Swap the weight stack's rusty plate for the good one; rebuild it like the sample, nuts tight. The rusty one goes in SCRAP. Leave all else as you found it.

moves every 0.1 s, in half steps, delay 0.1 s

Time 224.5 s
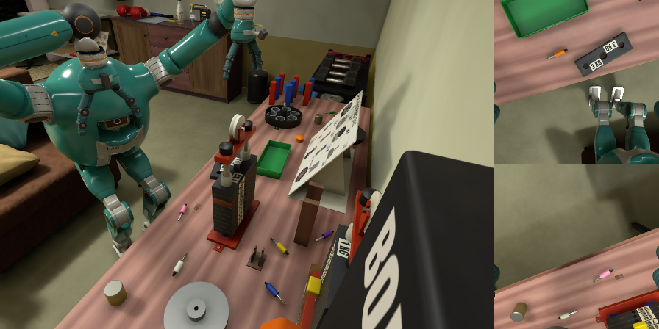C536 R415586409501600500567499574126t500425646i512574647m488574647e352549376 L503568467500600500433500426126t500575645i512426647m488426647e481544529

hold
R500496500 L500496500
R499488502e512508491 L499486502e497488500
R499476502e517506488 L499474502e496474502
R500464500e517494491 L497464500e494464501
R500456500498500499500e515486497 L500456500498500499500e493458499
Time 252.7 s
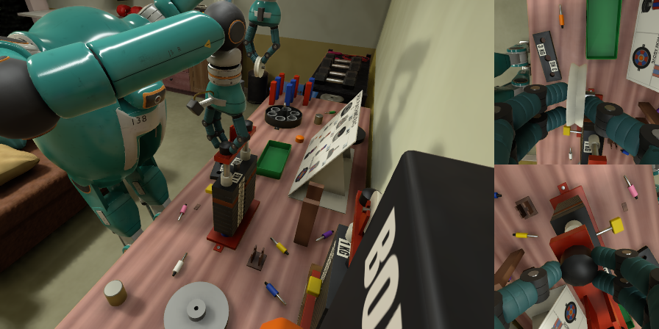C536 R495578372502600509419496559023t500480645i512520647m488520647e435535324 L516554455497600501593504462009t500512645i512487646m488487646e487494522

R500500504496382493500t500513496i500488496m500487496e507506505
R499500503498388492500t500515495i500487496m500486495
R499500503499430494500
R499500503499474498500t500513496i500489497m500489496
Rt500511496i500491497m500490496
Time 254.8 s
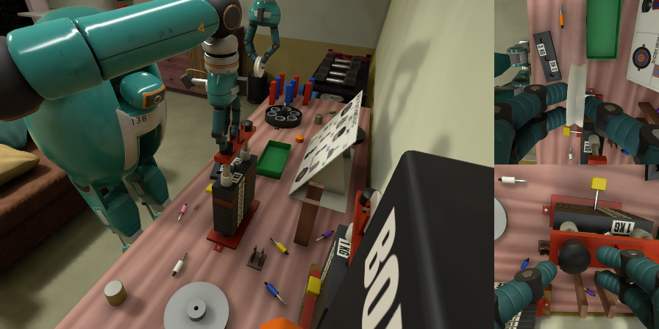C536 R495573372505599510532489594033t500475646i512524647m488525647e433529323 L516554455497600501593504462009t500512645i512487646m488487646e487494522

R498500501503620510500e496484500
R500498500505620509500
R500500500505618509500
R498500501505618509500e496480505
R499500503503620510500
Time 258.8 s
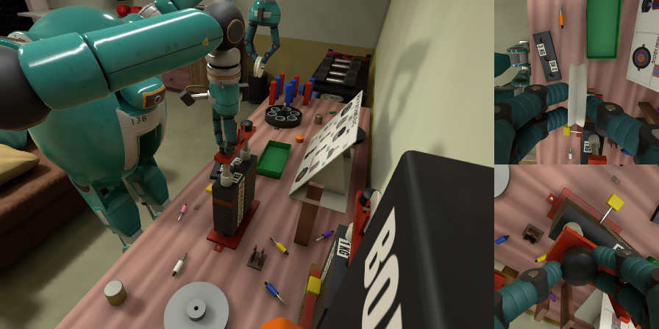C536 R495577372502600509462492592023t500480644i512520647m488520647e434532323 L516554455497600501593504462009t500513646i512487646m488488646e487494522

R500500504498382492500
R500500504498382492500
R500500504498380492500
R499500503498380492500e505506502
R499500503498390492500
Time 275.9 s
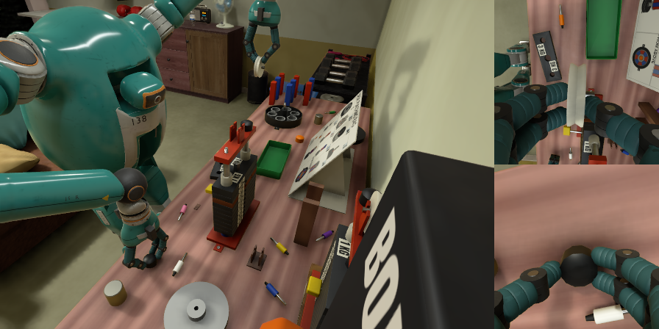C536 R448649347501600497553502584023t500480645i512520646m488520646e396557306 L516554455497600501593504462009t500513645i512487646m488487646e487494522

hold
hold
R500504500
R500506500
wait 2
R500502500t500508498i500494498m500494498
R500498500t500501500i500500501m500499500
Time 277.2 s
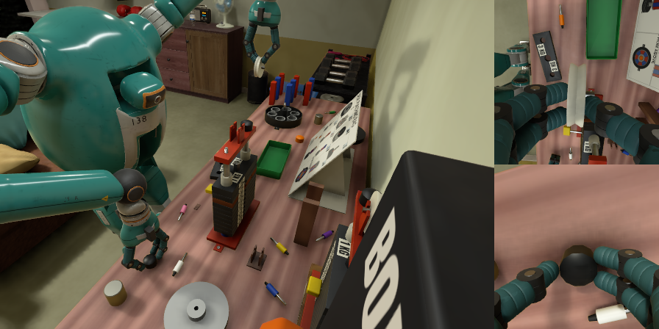C536 R448648347502600497558502582029t500476646i512522646m488522646e396558306 L516554455497600501593504462009t500513645i512487646m488487646e487495522

R501414502498542501500t500499500m500501500
R503402501499546498500m500501500e486442496
R500396500499548498500i500501500m500501500
R500394500499548498500m500501500
R500394500500546500500
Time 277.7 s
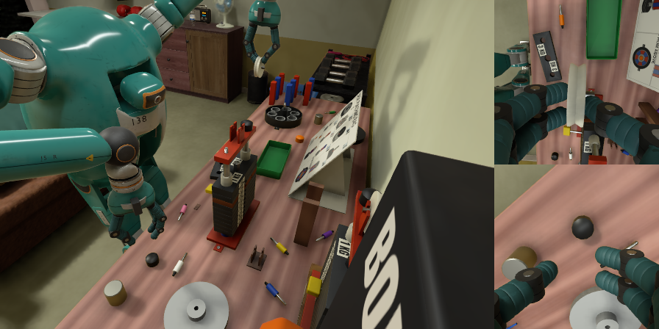C536 R448623347501600495585502552031t500475646i512524646m488523646e392545305 L516554455497600501593504462009t500513645i512487646m488487646e487495522

R503394501500546500500t500499499m500501500
R503394501499546498500
R501396502497546499500t500499500
R501396502497546499500
R506398506499546498500e505462509
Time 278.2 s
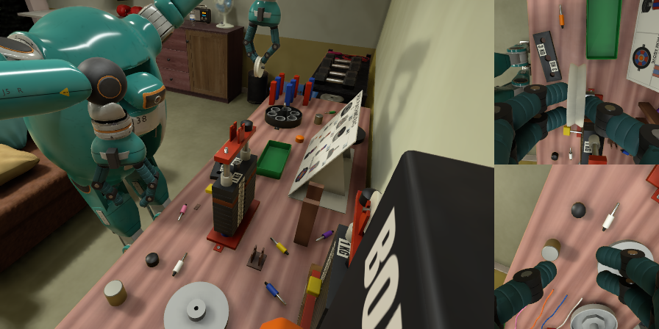C536 R448594347500600493599501511033t500474645i512524646m488524646e388532306 L516554455497600501593504462009t500513645i512487646m488487646e487495522

R513402511499548498500e519464510
R523416521499548498500
R535434531499546498500
R548452542499546498500
R560464554496546497500 Lt500484493i500512495m500511496
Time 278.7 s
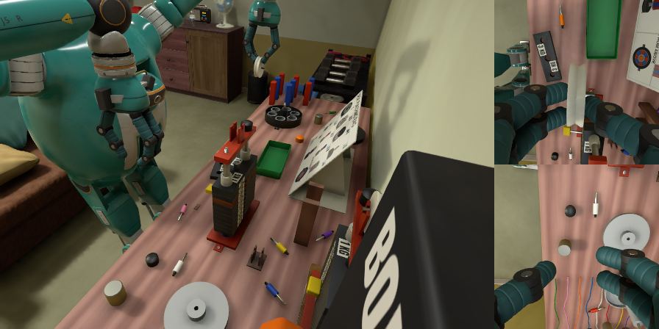C536 R454571353499600493595498468033t500474646i512524646m488524646e396524309 L516554455497600501593504462009t500513645i512487646m488487646e487494522

R570478564496546497500
R576490570498548497500
R578498571498548497500e597486551
R579502572497546495500
R579502572497546495500
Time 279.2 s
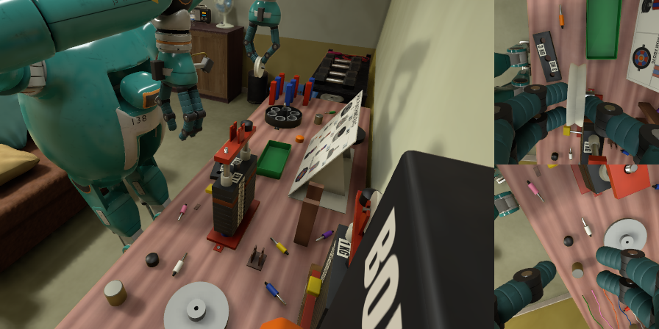C536 R474567371498600491572496431033t500474646i512524646m488524646e423521319 L516554455497600501593504462009t500512645i512487646m488487646e487494522

R577502572497546495500
R577502572497546495500
R578500571497546495500
R575500568499546494500
R569502562498546492500
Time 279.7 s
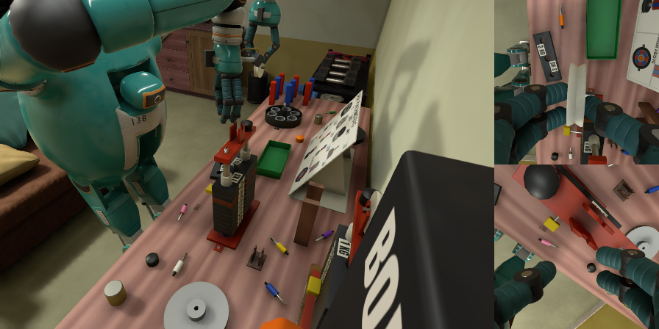C536 R495567390497599490535491407033t500474646i512524646m488524646e445519339 L516554455497600501593504462009t500512645i512487646m488487646e487494522

R555506549496546493500
R537512534497544495500e525494548
R522526520499536494500
R512538509500526496500
R504544503499514498500
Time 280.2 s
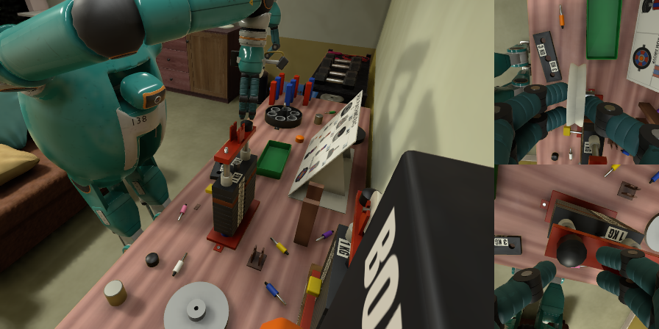C536 R506571401497599489497489401033t500474646i512524646m488524646e455519355 L516554455497600501593504462009t500512645i512487646m488487646e487495522

R500542500
R498526501
hold
hold
Rt500504500i500497500m500496500
R501500497502500499500t500505500i500496500
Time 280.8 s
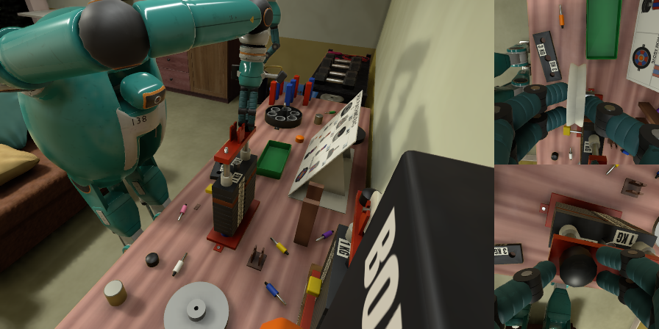C536 R506578401497599488493488401033t500474646i512524646m488524646e456523354 L516554455497600501593504462009t500512645i512487646m488487646e487495522

Rt500505500m500496500
Rt500501500i500496500m500496500
Ri500496500m500501500
R500500500501490502500t500500499i500496500m500501500
R498500501503450505500t500509497i500497499m500495498
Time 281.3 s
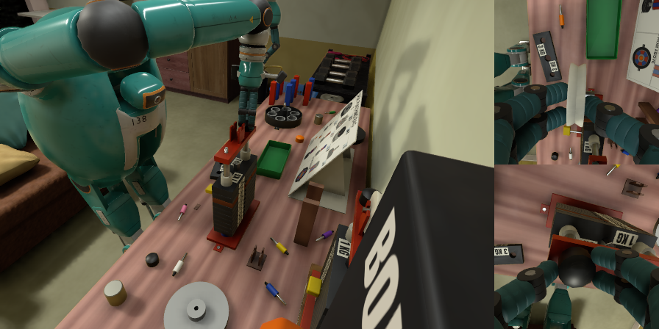C536 R506578401497599489493489401027t500476646i512520646m488521647e456523354 L516554455497600501593504462009t500512645i512487646m488487646e487495522

R498502501502406508500t500521492i500488495m500485495
R499502498503386510500t500531485i500478490m500478491e499508494
R499500498504382511500t500533482i500474488m500475489
R499500498504382511500i500475489
R501498497503380510500t500532483
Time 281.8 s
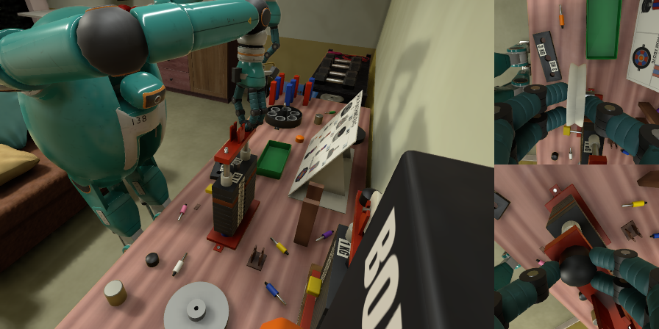C536 R506578401499599490567493426022t500479645i512518645m488519646e456525352 L516554455497600501593504462009t500512645i512487646m488487646e487494522

R501498497503382510500i500476490
R501498497504382511500m500476490e499506494
R501498497504382511500
R502498499504382511500
R502498499502380512500
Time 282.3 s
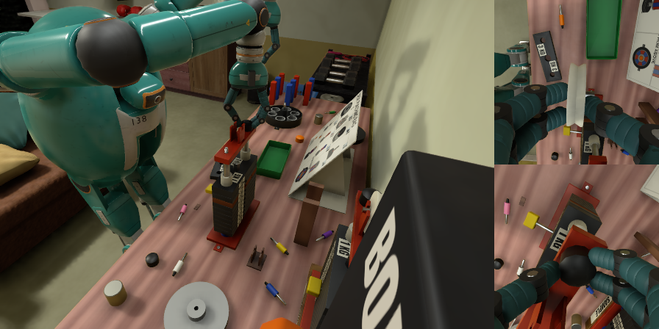C536 R506578401500600493596501527021t500479645i512518645m488518645e455529350 L516554455497600501593504462009t500512645i512487646m488487646e487495522

R502498499502380512500e502506503
R502498499502382512500
R502498499501382511500
R502498499501382511500t500534482m500478492
R502498499500380512500
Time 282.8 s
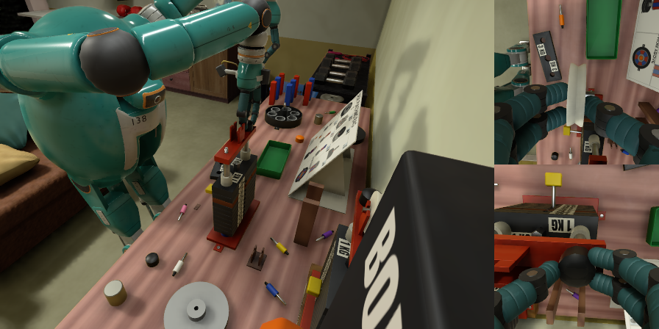C536 R506578400498600496518505598021t500479645i512517645m488517645e456532350 L516554455497600501593504462009t500512645i512487646m488487646e487494522

R502498499500380512500e502484512
R503498501501382511500e501476511
R503498501501382511500
R503500501501380511500
R501500502502380508500e500492509
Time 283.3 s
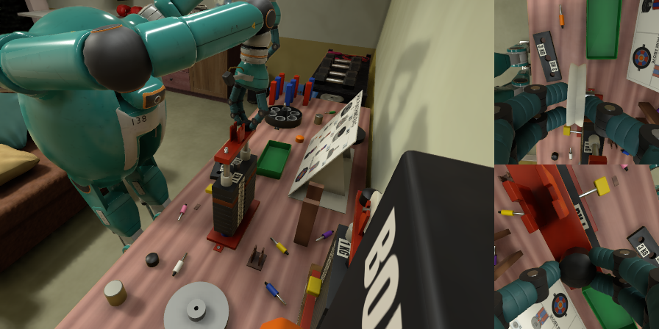C536 R506578400495600494420499560021t500479645i512518646m488518645e457531352 L516554455497600501593504462009t500512645i512487646m488487646e487495522

R501500502502382508500e498478508
R501500502503380510500
R501500502501388511500i500475488m500476490
R500500500501430506500
hold
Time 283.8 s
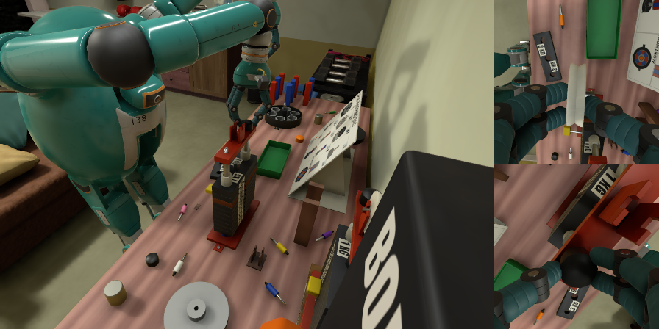C536 R507578401494599491410491457021t500480645i512519646m488519646e457530354 L516554455497600501593504462009t500512645i512487646m488487646e487494522

R500500500500496500500
hold
hold
R500498500t500524489i500480492m500481493
R500496500499508498500t500509497i500493498m500493498
R499488498497550495500t500499500i500501500m500501500e498482501
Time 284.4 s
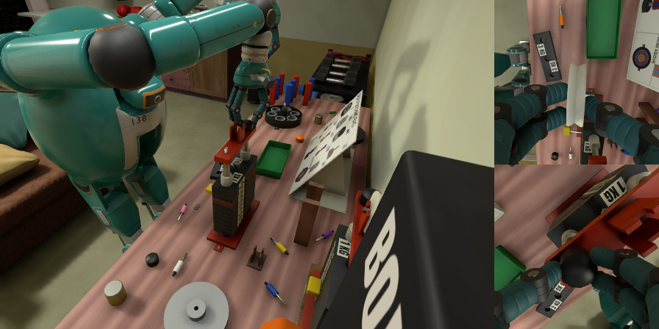C536 R507578401495599491415491448022t500480645i512519646m488519646e457531354 L516554455497600501593504462009t500512645i512487646m488487646e487494522

R499478498495594491500t500498500i500502500m500502500e497474502
R499472498497614490500t500498500i500503500m500503500e494474501
R500474500497618490500i500503500e494478501
R499490498497618490500t500498500i500503500m500502500e495486498
R501500497497618490500t500498500m500502500e497490495
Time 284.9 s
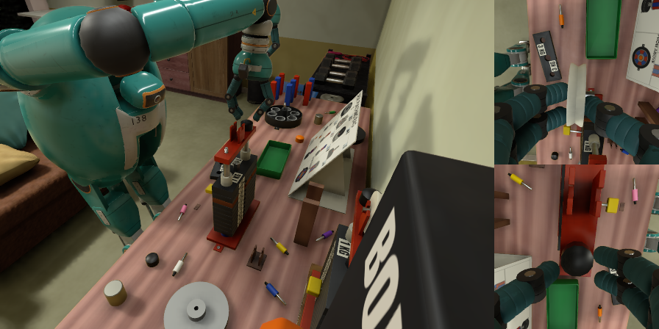C536 R506573401495600493406498535028t500477645i512522647m488523646e456525354 L515554455497600501593504462009t500512645i512487646m488487646e486494522

R499500498497618490500
R497502499497618490500t500499500i500501500
R498498501496620489500e492482498
R500498500497618490500t500499500
R500498500497618490500
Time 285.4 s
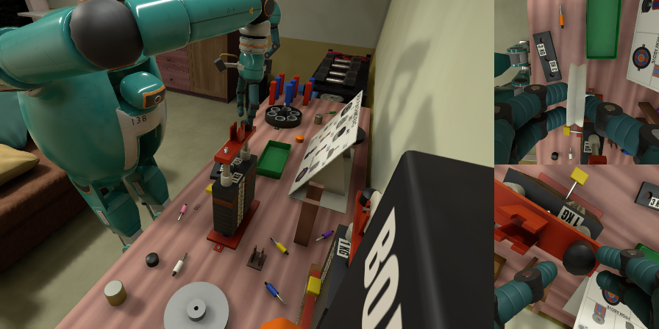C536 R506573400497600495490505599032t500475645i512524647m488524646e455522352 L516554455497600501593504462009t500512645i512487646m488487646e487494522

R499504498497618490500e496482500
R500500500496620489500
R498498501497618490500
R498500501497618490500e494480506
R498500501497620490500
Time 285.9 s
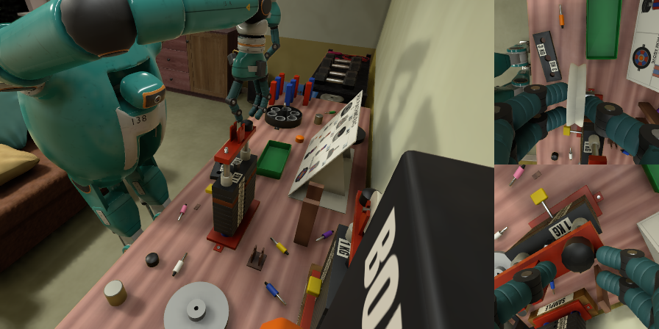C536 R506573400499600493584504554033t500474645i512524647m488524646e453518352 L516554455497600501593504462009t500512645i512487646m488487646e487494522

R499498503496620489500
R501500502496618489500e497478511
R501500502497618490500
R500502500497618490500e496480514
R500506500496618489500
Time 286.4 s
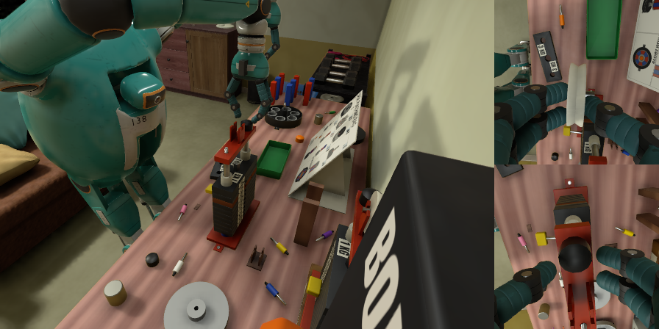C536 R506573401499600491586496448033t500474645i512524647m488524646e452512355 L516555455496600501593504462009t500512645i512487646m488487646e487495522

R501516502496618489500
R501524502497618490500e502490515
R502520499497612490500e499486514
R502510499498570492500
hold
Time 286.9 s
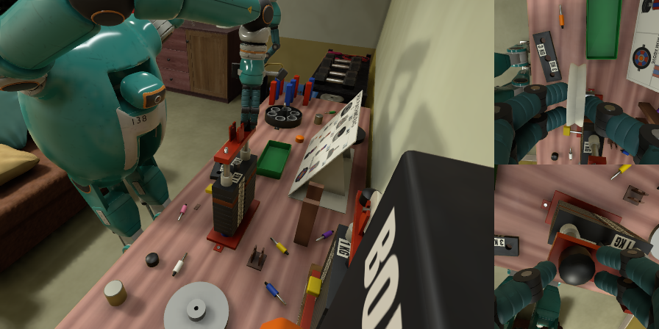C536 R507577401497599489498489401032t500474645i512524647m488522646e452509359 L516554455497600501593504462009t500512645i512487646m488487646e487494522

hold
R499500498500500500500
hold
R500502500t500504500i500495500m500497501
R499502503m500496501
R499504503t500501500i500495500m500496500
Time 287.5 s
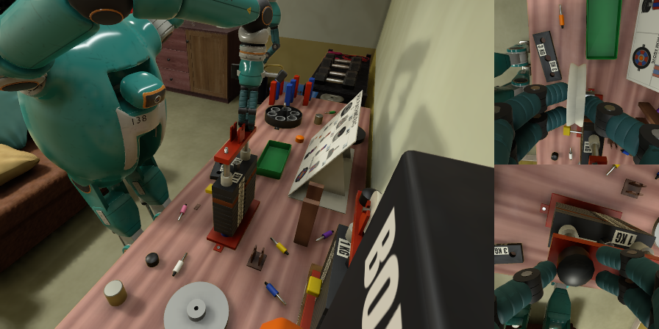C536 R506578401497599489493489401031t500475645i512524647m488523646e452508359 L516554455497600501593504462009t500512645i512487646m488487646e487494522

Rt500498500i500495500m500494500
R500502500501492502500t500503499i500498499m500497499
R499502503501452506500t500510498i500493498m500493498
R499502503502408508500t500516495i500489496m500489496
R498500501503386510500t500516494i500487495m500487495e500514484
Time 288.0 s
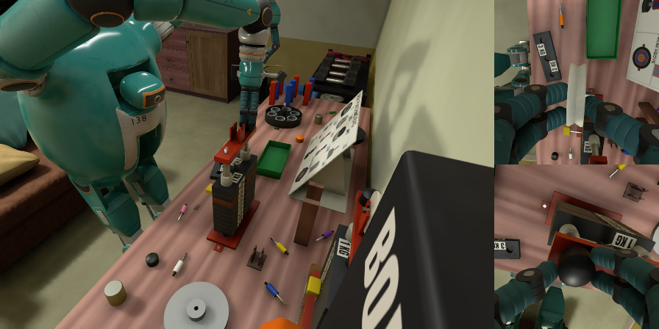C536 R506578401497599489508489401025t500477645i512519647m488519647e452510359 L516554455497600501593504462009t500512645i512487646m488487646e487494522

R500500500504382511500i500486495m500486495
R500500500504380511500t500515495i500487496
R500500500504380511500e501518486
R500500500504382511500
R500500500504382511500
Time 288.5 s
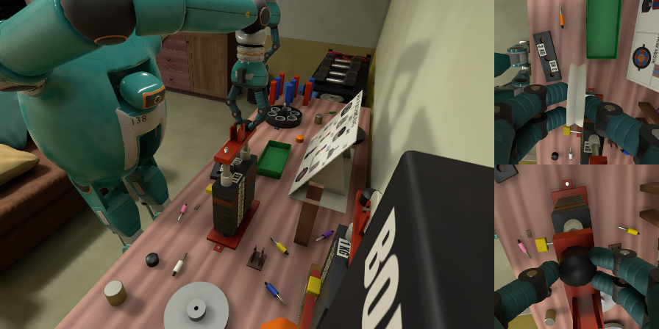C536 R506578401500600490592497462023t500478645i512518646m488518646e453514355 L516554455497600501593504462009t500512645i512487646m488487646e487494522

R500500500504382511500e503520489
R500500500504380511500t500517494i500490497m500489497
R500500500502380512500
R500500500502382512500e505516497
R500502500502382512500
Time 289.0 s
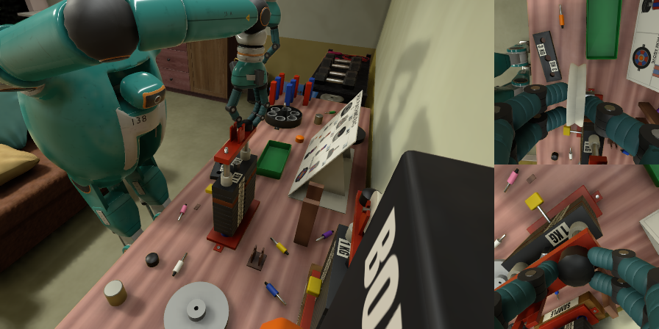C536 R506578401499600494575505566023t500477646i512517646m488517646e454520352 L516554455497600501593504462009t500512645i512487646m488487646e487494522

R502500499502382512500
R502500499502382512500e505514504
R502502499504380511500
R502500499503380510500t500518492m500491497
R503500501503382510500e507510508
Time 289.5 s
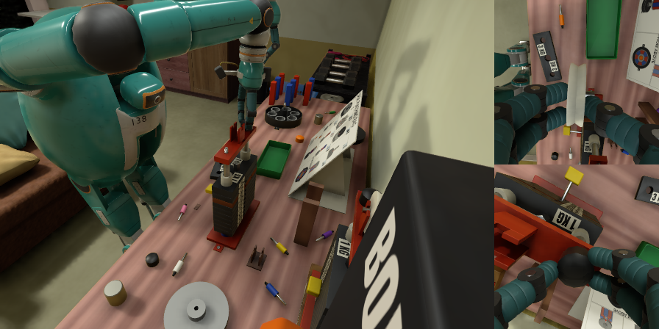C536 R506578401496600495474504597023t500477646i512517646m488517646e455525352 L515554455497600501593503462009t500512645i512487646m488487646e487494522

R503502501501382511500
R504500503501380511500
R502500503503380510500e506508510
R502500503503382510500
R500500504503382510500
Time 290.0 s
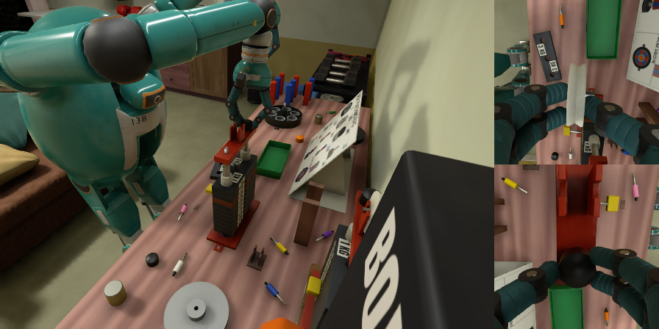C536 R506578401494600492402496520023t500479645i512518647m488518646e457528353 L516554455497600501593504462009t500512645i512487646m488487646e487494522

R500500504503388510500t500516494i500487495m500488497e505504504
R500500504503430505500
R500500504501474502500
hold
hold
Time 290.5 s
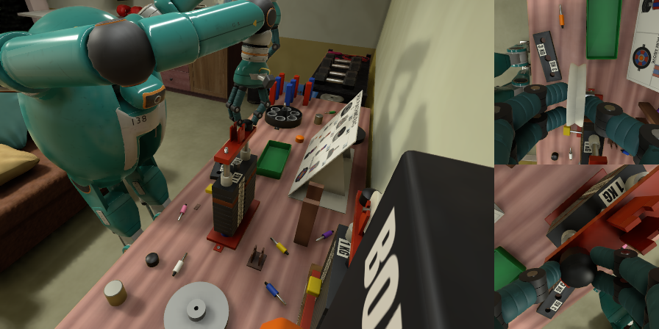C536 R507578401495599490415490448023t500479644i512519647m488519646e457529354 L516554455497600501593504462009t500512645i512487646m488487646e487494522

Rt500511496i500490496m500490497
R499496503500508500500t500504499i500496499m500497499
R501488502500550496500t500499500i500501500m500501500
R501480502497594490500t500498500i500502500m500502500
R501474502496616489500t500497500i500503500m500502500e494474501
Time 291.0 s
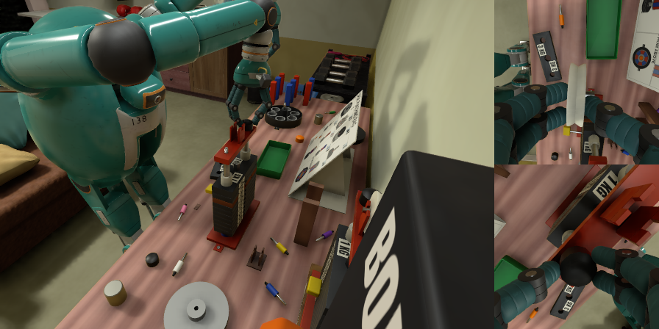C536 R507577401494599491405492470026t500478645i512521647m488521647e457529354 L516554455496600501593504462009t500512645i512487646m488487646e487495522

R498476501496620489500t500498500m500502500e494472501
R499488498494618490500i500503500m500503500e494482497
R499498498497618490500e495488496
R499500498497618490500t500499501
R499498498496618489500
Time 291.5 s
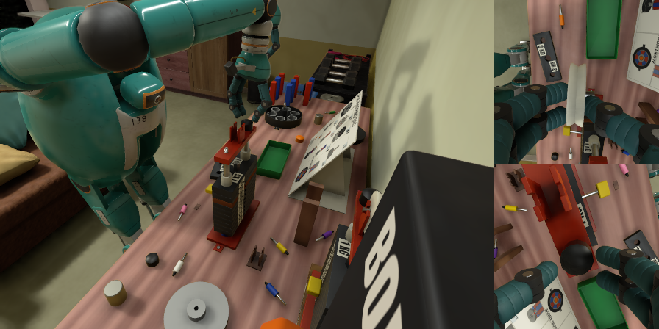C536 R507573401495600494430501572031t500476645i512524647m488524647e456524354 L516554455497600501593504462009t500512645i512487646m488487646e487495522

R498502501496620489500e494484497
R500500500497620490500
R499500498497618490500e493480499
R499500498496618489500
R498500501496618489500
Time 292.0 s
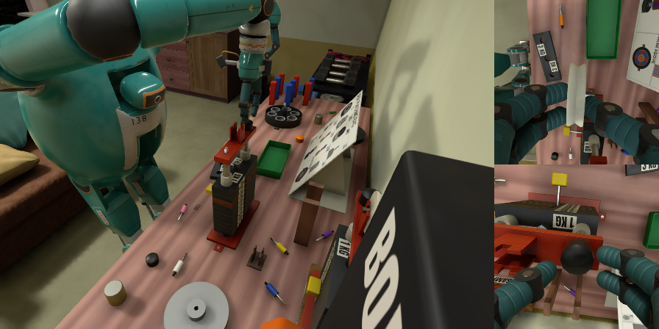C536 R506573401498600494533506594033t500475646i512524647m488525647e454520353 L516554455497600501593504462009t500512645i512487646m488487646e487494522

R498500501497620490500e496480505
R498500501497618490500
R500500500496618489500
R501498502496618489500e495476512
R501498502496618489500
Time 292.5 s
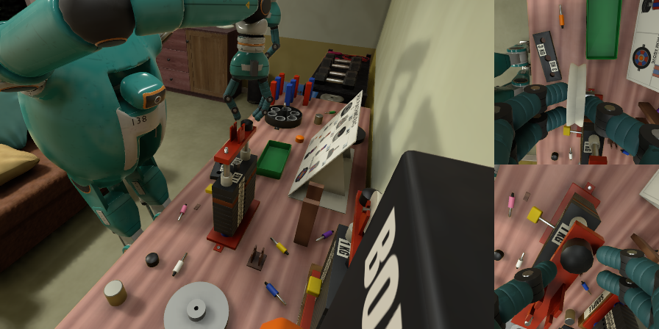C536 R506573401499600492599502512033t500475646i512524647m488525647e453515354 L516554455497600501593504462009t500512645i512487646m488487646e487495522

R501500502496620489500
R500502500496618489500e495478516
R500510500496618489500
R501516502496618489500 Lm500512495
R501524502497620490500e502490515
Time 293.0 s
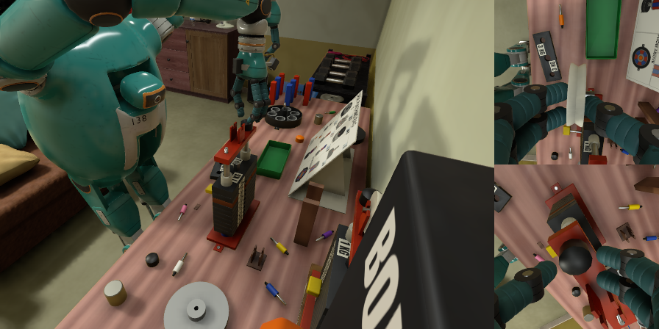C536 R506574401498599489555492417033t500475646i512524647m488525647e452509358 L516554455497600501593504462009t500512645i512487646m488487646e487494522

R502518499497610490500e499486514
R500512500498570492500e498492508
R500502500
hold
hold
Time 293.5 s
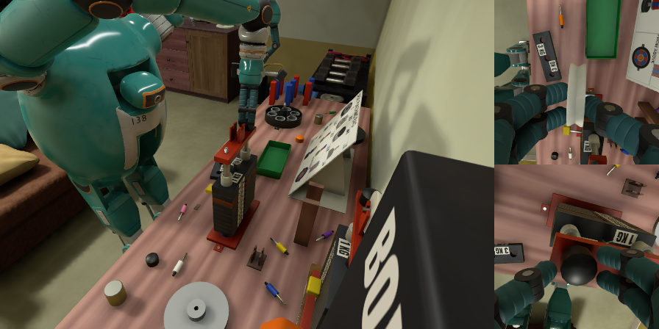C536 R506577401497599489493489401033t500475646i512524647m488524647e452507361 L516554455497600501593503462009t500512645i512487646m488487646e486494522

R501502497t500505499i500495499m500496500
Rt500506499i500494499m500495500
Rt500506500i500494500m500495500
R500500500501492502500t500499500i500495500m500495500
R500500500503452505500t500503499i500498499m500497499
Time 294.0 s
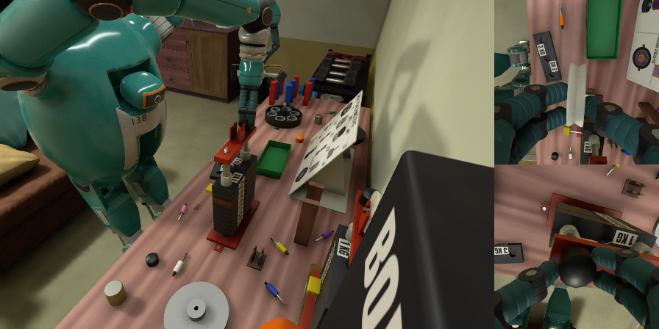C536 R506578401497599489494489401026t500478646i512520647m488521647e452507361 L516554455497600501593504462009t500512645i512487646m488487646e487494522

R497502499502406508500t500510496i500494497m500493497
R498502501503386510500t500517494i500490496m500490496e502516483
R498500501504382511500t500518493i500489496m500489496
R499500498504382511500t500517494
R499498498504382511500e501518486
